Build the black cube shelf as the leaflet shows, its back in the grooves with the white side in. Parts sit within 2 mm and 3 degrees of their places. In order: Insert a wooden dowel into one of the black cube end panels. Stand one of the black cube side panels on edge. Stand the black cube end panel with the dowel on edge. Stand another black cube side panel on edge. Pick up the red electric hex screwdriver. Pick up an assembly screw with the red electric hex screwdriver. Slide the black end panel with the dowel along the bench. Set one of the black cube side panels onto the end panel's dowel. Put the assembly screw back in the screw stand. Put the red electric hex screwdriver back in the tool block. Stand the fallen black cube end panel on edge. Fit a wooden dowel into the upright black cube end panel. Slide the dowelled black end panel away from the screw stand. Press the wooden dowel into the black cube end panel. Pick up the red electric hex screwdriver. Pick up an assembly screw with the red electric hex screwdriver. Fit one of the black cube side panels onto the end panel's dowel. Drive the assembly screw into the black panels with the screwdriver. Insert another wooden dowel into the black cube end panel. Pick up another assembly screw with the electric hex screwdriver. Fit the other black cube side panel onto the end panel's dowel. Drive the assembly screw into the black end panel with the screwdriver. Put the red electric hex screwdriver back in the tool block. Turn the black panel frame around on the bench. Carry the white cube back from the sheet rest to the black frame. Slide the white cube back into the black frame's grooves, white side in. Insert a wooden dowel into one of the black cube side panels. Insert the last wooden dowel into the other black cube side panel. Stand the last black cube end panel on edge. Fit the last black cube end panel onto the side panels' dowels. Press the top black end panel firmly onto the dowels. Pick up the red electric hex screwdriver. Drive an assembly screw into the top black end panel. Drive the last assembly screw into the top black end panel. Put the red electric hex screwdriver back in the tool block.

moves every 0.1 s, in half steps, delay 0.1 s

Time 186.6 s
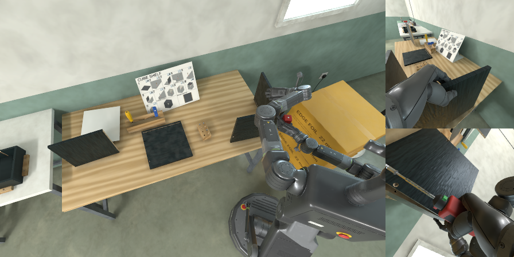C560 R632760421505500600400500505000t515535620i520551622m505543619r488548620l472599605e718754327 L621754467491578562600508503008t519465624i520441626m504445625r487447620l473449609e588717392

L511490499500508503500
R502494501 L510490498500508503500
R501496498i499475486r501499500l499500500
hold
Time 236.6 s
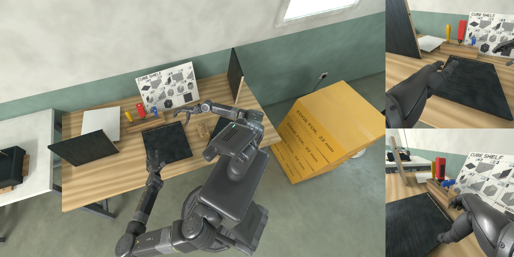C560 R474796440453581465421479557081t515499624i521595625m504595625r487595621l472597606e587754415 L446796365537577553579504439034t568411586i524363603m503363616r483382617l464415605e434743249

Lt497500501i498511510m500507505r501500500l500489491
Lt496515511i491542527m499547522r501524512l502506504
Lt487529514i492574526m500591504r504572507l507541516
Lt476540507i496578511m502591465r506590470l515573496
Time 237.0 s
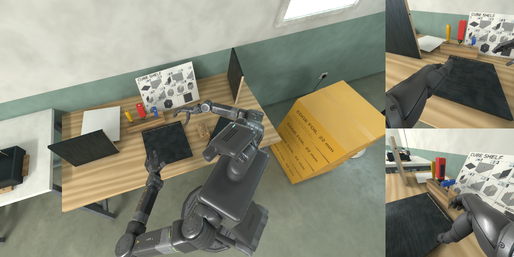C560 R474796440453581465421479557081t515499624i521595625m504595625r487595621l472597606e587754415 L446796365537577553579504439009t557408584i519386620m503382623r484380615l461387594e434743249

Lt469541495i499549499m503554450r505562451l515566465
Lt477529494i501522496m502515466r502522461l504536458
Lt487516496i500505499m501501490r501503486l505507475
Lt495505497m500500497r501501493l503499493
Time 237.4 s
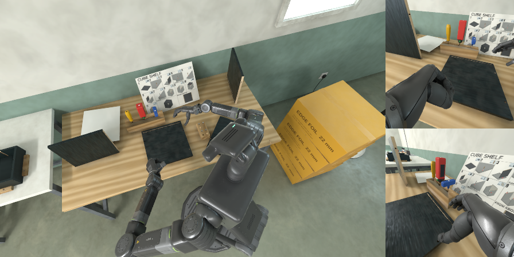C560 R474796440453581465421479557081t515499624i521595625m504595625r487595621l472597606e587754415 L446796365537577553579504439000t525453583i517449625m506456576r490460572l476462564e434743249

Rt501500500i500501500 Lt498501498i500502499l502499498
Rt520511502i501510498m500505500r500501500 Lt498501498
Rt548537494i502522493m500519500r499511499l499502499
Rt555563476i505538479m500542490r498523495l496509495 Ll500500499
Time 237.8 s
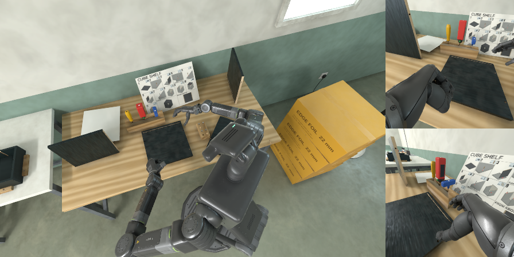C560 R474796440453581465421479557080t528505626i521602624m504598625r487596621l472597606e587754415 L446796365537577553579504439000t521456581i518454624m506456574r490460567l478461560e434743249

Rt531578458i505535476m501548479r496540482l491520486 Li500498501
Rt492570457m501534479r496536479l491520484 Li500498501
Rt479543473i502510490m500514489l493516485
Rt493513490i500503497m500506494r499507494
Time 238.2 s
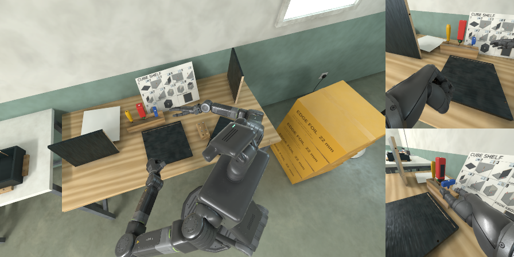C560 R474796440453581465421479557037t568594581i526640600m504650605r483640603l462618591e587754415 L446796365537577553579504439000t521456580i518453624m506456574r490460567l478461559e434743249

Rt500497503i496489511m500492507r500498502
Rt497483511i490459528m499452522r501473517l500490508
Rt485472513i491427527m500407504r504423513l506453519
Rt473462505i496426514m502409464r507406475l515423496
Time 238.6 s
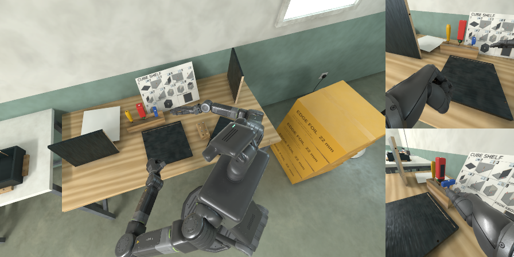C560 R474796440453581465421479557022t561594582i521627613m504635617r483634607l460620589e587754415 L446796365537577553579504439000t521456580i518453624m506456574r490460567l478461559e434743249

Rt469461494i500449499m503447453r506434449l515434466
Rt477472494r503477460l518471457
Rt487487495i500493498l506495479
Rt494497497i500501500m500500495r500500494l500500493
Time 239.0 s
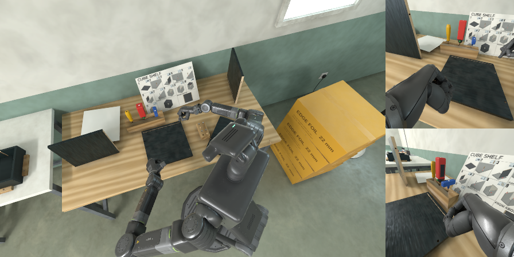C560 R474796440453581465421479557000t530549585i517548625m506544580r490540572l478539568e587754415 L446796365537577553579504439000t521456580i518453624m506456574r490460567l478461559e434743249

Rt498499497i500499500m500500496l500500497
Rt498499499 B500500495
Rt499499498 B501501487
Rt498500498 B502502477
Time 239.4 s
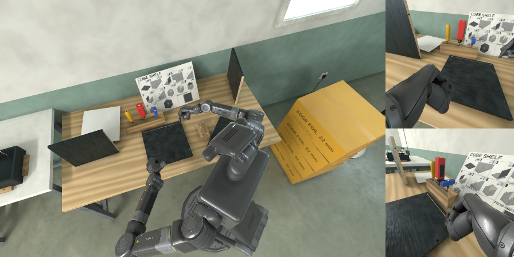C560 R475796441453581465421479558000t522544582i517548624m506543575r490540567l477539560e588754415 L447796365537577552579504438000t521456580i518453624m506456574r490460567l478461559e434743249

B503502469
B504503460
B505503452
B506504445
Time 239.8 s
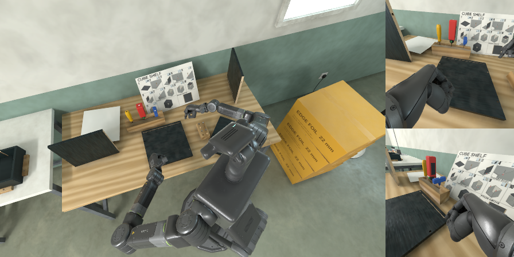C560 R486796446450581470427479565000t521544581i517548624m506543575r490540566l478539560e595754410 L451796373542577548572504431000t521456580i518453624m506456574r490460567l478461559e428743257

B506504439
B507505432
B507505426
B508505422
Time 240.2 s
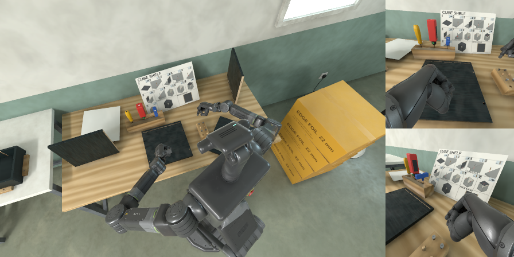C560 R509796452445581479440479577000t521544581i517548624m506543575r490540566l478539560e608754398 L461796388550577540559504419000t521456580i518453624m506456574r490460567l478461559e417743277

B508505419
B508505416
B508505415
B509505413
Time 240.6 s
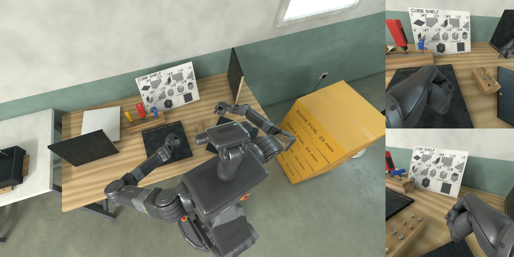C560 R535796455442581491457479588000t521544581i517548624m506543575r490540566l478539560e623754378 L475796401557577529541504409000t521456580i518453624m506456574r490460567l478461559e409743304

B509506414
B508506414
B508506417
B508505419
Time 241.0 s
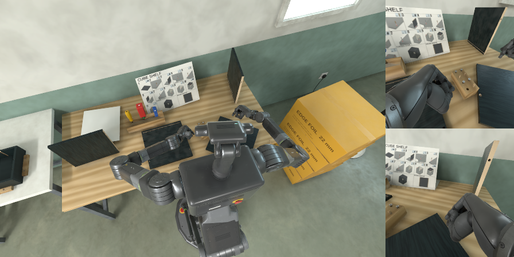C560 R571796449442581507483479596000t521544581i517548624m506543575r490540566l478539560e633754354 L498796414563577512514504401000t521456580i518453624m506456574r490460567l478461559e408743335

B508505424
B507504429
B507504434
B506504442
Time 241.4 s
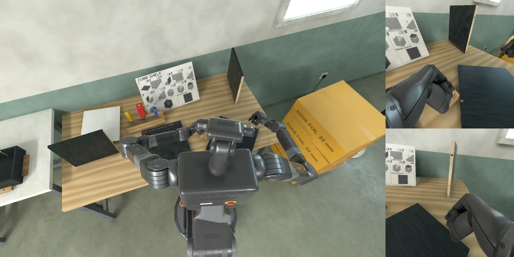C560 R597796438445581520504479598000t521544581i517548624m506543575r490540566l478539560e637754331 L518796419564577498493504400000t521456580i518453624m506456574r490460567l478461559e414743363

B505504447
B504503455
B503502463
B503502472
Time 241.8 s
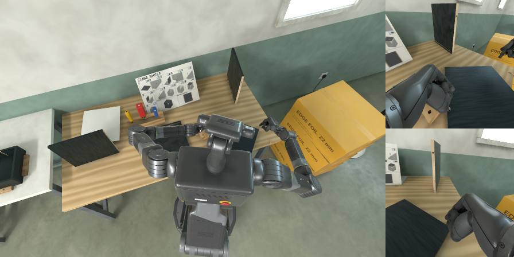C560 R612796427448581527518479596000t521544581i517548624m506543575r490540566l478539560e637754315 L532796420563577489478504402000t521456580i518453624m506456574r490460567l478461559e421743381

B502502481
B501501491
hold
hold
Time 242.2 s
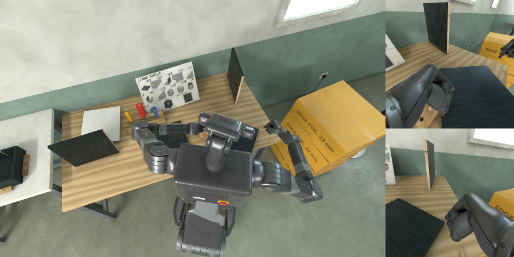C560 R617796424450581530523479595000t521544581i517548624m506543575r490540566l478539560e636754309 L537796420562577486474504404000t521456580i518452624m506456574r490460567l478461559e424743388

hold
hold
L497500503
R497504500 L499504520
R496512502 L503512541
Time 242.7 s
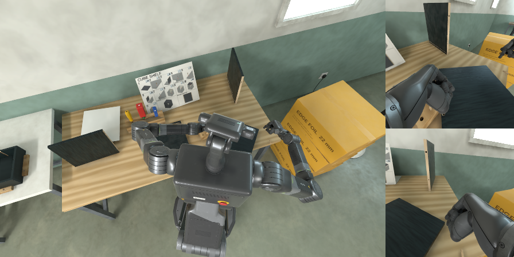C560 R617796424450581530523479595000t521544581i517548624m506543575r490540566l478539560e636754309 L536796420562577486474504404000t521456580i518453624m506456574r490460567l478461559e424743388

R495522503500498500500 L506520566
R495526503 L507528583500498500500
R495530503 L506528595
R495530503 L506530595500498500500e551478539
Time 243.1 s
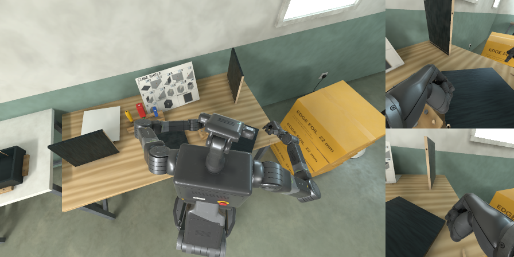C560 R616800424449581529522479595000t521544581i517548624m506543575r490540566l478539560e635756310 L538800431563577486474504403000t521456580i518453624m506456574r490460567l478461559e429742391

R493530502500498500500 L506528595500498500500e560472541
R495528503 L506530592e567470541
R495524503 L505524576500498500500
R496516502 L502516558
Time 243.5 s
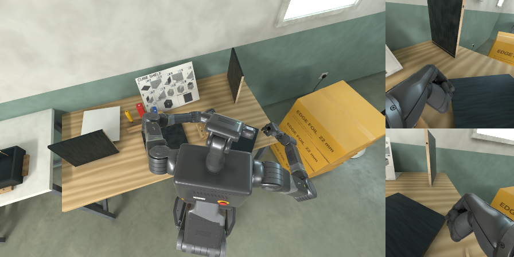C560 R616806425449581529521479596000t521544581i517548624m506543575r490540566l478539560e632759311 L539806450563577486475503403000t521456580i518452624m506456574r490460567l478461559e440737399

R497506500 L500506531
R497500497
hold
hold
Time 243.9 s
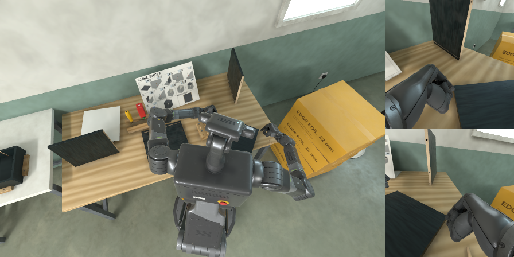C560 R615808426449581529521479596000t521544581i517548624m506543575r490540566l478539560e631760312 L540808458563577487475503403000t521456580i518452624m506456574r490460567l478461559e447734402

hold
hold
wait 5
R498508499 L496508499
R498520499498498499500 L496520499
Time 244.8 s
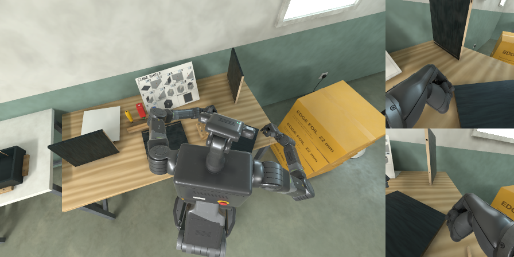C560 R615808425449581529521479596000t521544581i517548624m506543575r490540566l478539560e631760312 L540809457563577487476503403000t521456580i518452624m506456574r490460567l478461559e447734402

R497534497 L498534499500498500500
R496538499 L498540499
R493538499 L503538497
R493528502 L504528495
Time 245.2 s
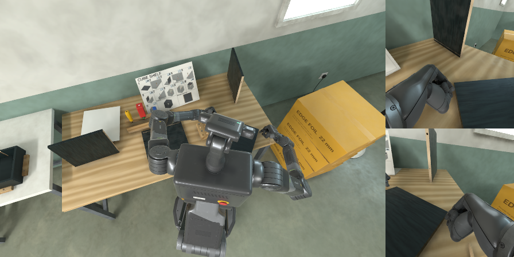C560 R615813425449582528520480596000t521544581i517548624m506543575r490540566l478539560e628763314 L540813458563577487476503403000t521456580i518452624m506456574r490460567l478461559e449738401

R489514504 L509514495
R486502504 L511504493
R487498503
Li499499500
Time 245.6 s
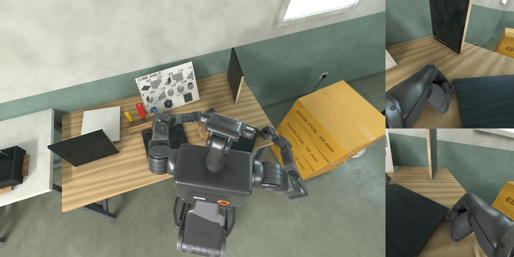C560 R614818426449582528520480596000t521544581i517547624m506543575r490540566l478539560e626765315 L541818457563577488477503403000t521456580i518453624m506456574r490460567l478461559e452741400

hold
hold
R487498500 L508498493i499498501
R486498502 L512498492
R483498502i500503501 L513498490i499497501
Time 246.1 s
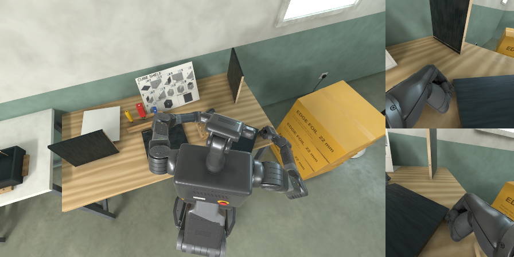C560 R614818426450582528520480596000t521544581i518546624m506543575r490540566l478539560e626765315 L541818457562577488477503403000t521456580i517454624m506456574r490460567l478461559e452742400

R482498503 L516498490
R481498505i499504501 L516500490
Ri499505502 L517500488
R479498504i499506502
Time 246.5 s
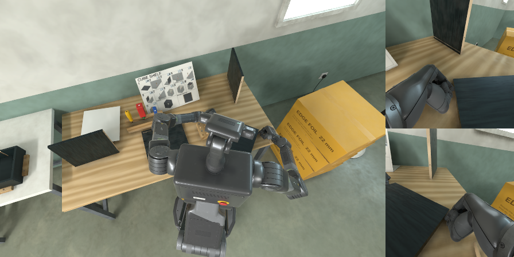C560 R614818426450582528520480596000t521544581i518544623m506543575r490540566l478539560e626765315 L541818457562578489478504403000t521456580i517452625m506456574r490460567l478461559e452742399

hold
Ri499507503
Ri499508503
Li500501500
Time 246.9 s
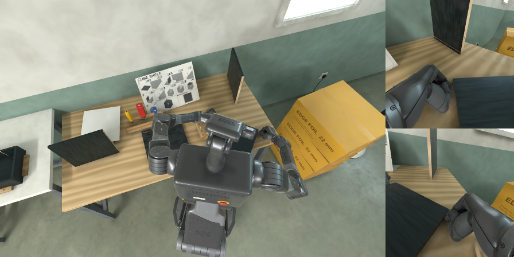C560 R614818426450582528520480596000t521544581i518544623m506543575r490540566l478539560e626765315 L541818457562578489478504403000t521456580i517450625m506456574r490460567l478461559e452742399

R482496503i499509502 L517498488
R484484507 L519486489i500502499
R484466510i499509502 L519468492i500503499
R486444517503498503500 L520444498i500502499
R488428521i499509502 L520428501i501505498
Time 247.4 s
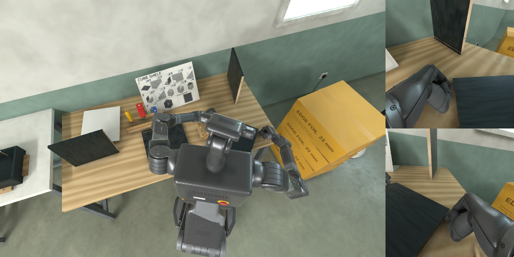C560 R614817427450582527520480596000t521544580i518546624m506543575r490540566l478539560e627764315 L541816458562578489478503403000t521456580i516448626m506456574r490460567l478461559e451741400

R490422525503496503500 L520420504501502496500i501507498
R491420527 L520418504i501507498
R491420527500496503500i499510503 L519418505498500496500i501507498
R491422527 L519418505i501507498
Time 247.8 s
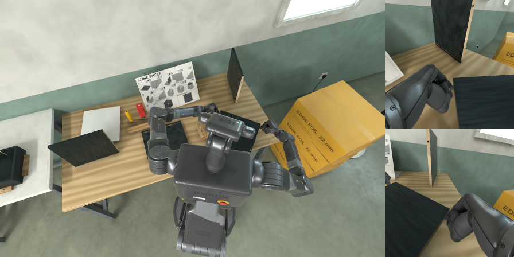C560 R614804430450582527519479596000t521544580i518546624m506543575r490540566l478539560e631760317 L541804461562578490479504402000t521456580i517449626m506456574r490460567l478461559e448733403

R490420528500496503500i498510503 L519418505498500496500i501506498
R491422527i499509502 L517418504i501506498e503438518
R490420528503496503500i499509502 L517418504i501506498e503438515
R490422525503496503500i499507502 L516416503500500497500i501506498e504438514
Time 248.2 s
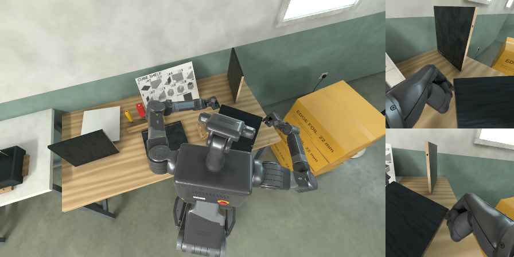C560 R616792435450582526517480596000t521544580i517548625m506543575r490540566l478539560e635755321 L542792464562578490481503402000t521456580i517451625m506456574r490460567l478461559e446722406

R491422527503494503500i499508503 L517418501e502442510
R490422525500494503500i499509503 L516416500500498497500i501506498e499444507
R491422527500494503500i499506502 L515418497e501446506
R493422525500494503500i499507501 L517416495499498494500e503446505
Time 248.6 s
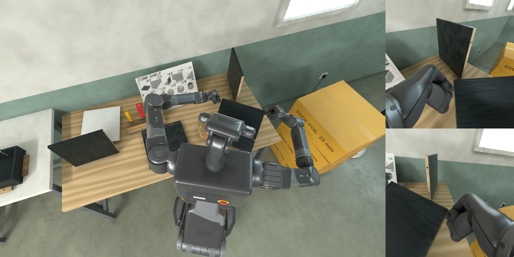C560 R617777440449582525515480597000t521544580i517550625m506543575r490540566l478539560e638751326 L542776467562578492483503402000t521456580i517452625m506456574r490460567l478461559e445711408

R496422525502492501500 L519416492499498494500i501505498e505448504
R498426524502492501500i499506501 L520420491500496497500
R500436523503492503500i499507501 L519432489500496497500i501503499
R498450519502492504500i499508502 L519446489500496497500i501503499
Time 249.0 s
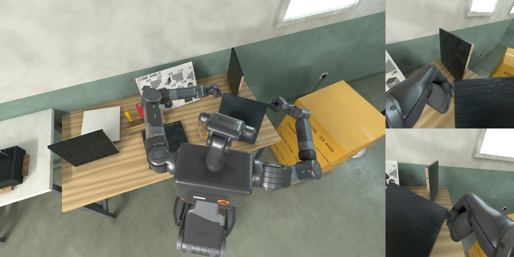C560 R619763444448582523511480597000t521544580i517548624m506543575r490540566l478539560e639746333 L543762468563578494487503401000t521456580i518455624m506456574r490460567l478461559e444702408

R500472510i499505501 L507472495i500501500
Ri500499500 L500486497i499498501
Ri500498499 Li499497501
Li499497501
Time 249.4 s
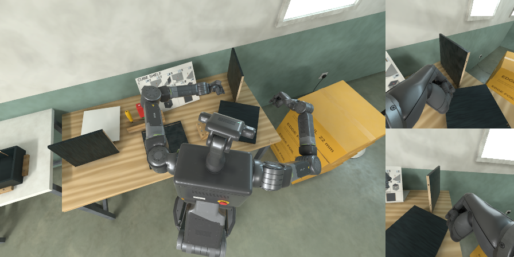C560 R619757447446581522508479598000t521544580i517550625m506543575r490540566l478539560e639744338 L545755467564577495489503401000t521457580i518456623m506456574r490460567l478461559e444699408

Ri500499500
hold
Li500498501
L497498497
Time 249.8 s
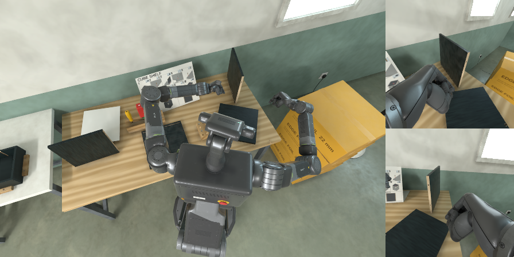C560 R619757447446581522508479598000t521544580i517549625m506543575r490540566l478539560e639744338 L545755466564577495488503401000t521456580i517454624m506456574r490460567l478461559e444699408

R498496496
hold
hold
hold
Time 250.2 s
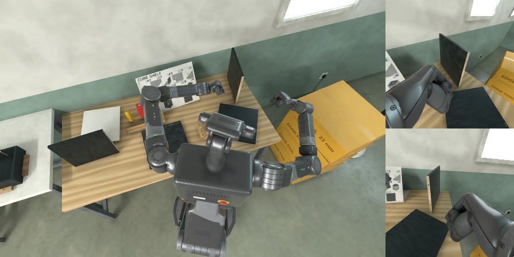C560 R619757447446581522508479598000t521544580i517548625m506543575r490540566l478539560e639744337 L545755466564577495488503401000t521456580i518452625m506456574r490460567l478461559e444699408

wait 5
R498520506501504498500 L497520503501496498500
R497544516504508498500 L497546510503490500500
R497576526507512498500 L496578520503482500500
R499590533510516498500 L497594526504478498500e527592499
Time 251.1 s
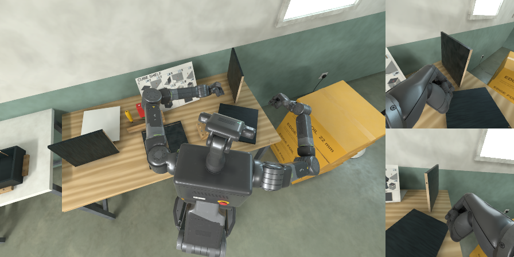C560 R619762449447581525511478597000t521544580i517548625m506543575r490540566l478539560e638745338 L545761468564577498492504400000t521456580i518452625m506456574r490460567l478461559e445703409

R500602536511518496500 L497606529504476498500e532598492
R498602537511520496500 L497608529506476499500e538598487
R498604537511520496500 L497608529506474499500e545598482
R498604537511520496500 L497608529507474498500e553598476
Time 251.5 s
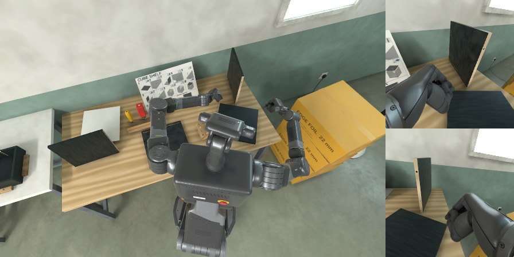C560 R619782457452580536522471593000t521544580i517548625m506543575r490540566l478539560e630754339 L545782474564577510508507401000t521456580i518452625m506456574r490460567l478461559e450720407

R498604537511520496500 L498606532507474498500e562590471
R498600537511518496500 L496604530506476499500e570582467
R499582530508516496500 L498588524504480498500e569566468
R500560523507512498500 L497566516503484500500
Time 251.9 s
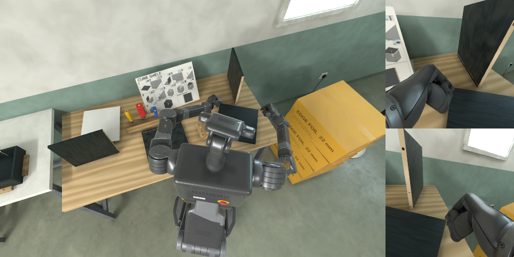C560 R620802464458578547532464588000t521544580i517548625m506543575r490540566l478539560e619761344 L545802481561576523524510403000t521456580i518452625m506456574r490460567l478461559e461737402

R498530512 L498532509
R497512503
L497498500
hold
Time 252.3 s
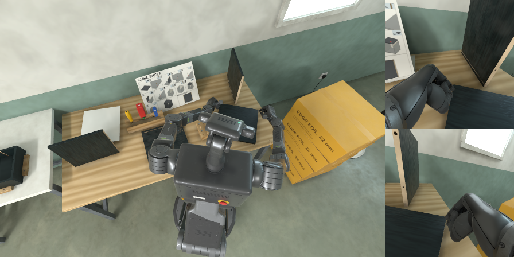C560 R620808467461577550535462586000t521544580i517548625m506543575r490540566l478539560e613763348 L545809483560575527529511405000t521456580i518452625m506456574r490460567l478461559e469744399

hold
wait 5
R503506497498502499500 L494506501
R505518497 L489516504502498501500
R508532496498502496500 L486532504502496501500
